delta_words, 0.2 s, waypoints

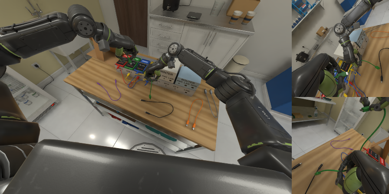R 34 462 418, -4 98 -18, -99 -1 16, 0, tips 18 38 106, 19 51 108, 7 46 62, -10 44 55, -22 42 50. L -80 303 413, 6 99 14, -86 12 -50, 2, tips 17 -34 107, 18 -57 109, 7 -45 62, -10 -43 56, -22 -42 51. Base. Head 7 57. Camera 603, 0 84 54, 100 0 0

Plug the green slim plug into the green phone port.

R right 0t500510495i502491494m500500499r500500500l500500500 L left 1 up 2 away 1 ccw 8 tipright 1 close 2t503478487i505521483m500500501r500501500l500500500 B500500500
